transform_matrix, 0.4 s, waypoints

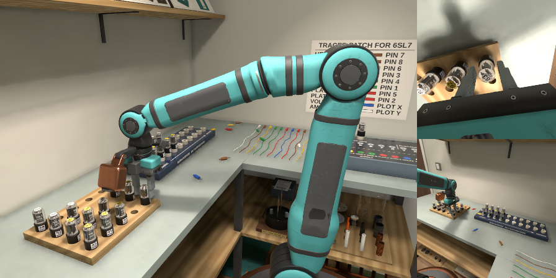R 519 -54 62, 0 0 -100, -94 34 0, 42. Base. Camera 227 745 514, 11 -94 -33, -99 -11 -2
matrix: -0.337 -0.942 0.003 0.519 -0.942 0.337 0.002 -0.054 -0.003 -0.003 -1.000 0.062; gripper: 0.042
base: 0.000 0.000 0.000

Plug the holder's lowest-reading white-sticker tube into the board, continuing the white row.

matrix: -0.331 -0.944 0.003 0.518 -0.944 0.331 0.002 -0.054 -0.003 -0.002 -1.000 0.062; gripper: 0.006
